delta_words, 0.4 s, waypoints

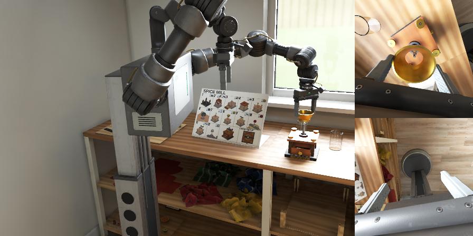R 167 288 1214, 0 100 0, -29 0 -96, 110. L 594 536 1526, 0 100 0, -96 0 -30, 83. Base. Camera 755, -2 33 95, 100 6 0

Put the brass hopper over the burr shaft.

R near 1 L down 35 near 1 tipaway 0 close 10 B500500500
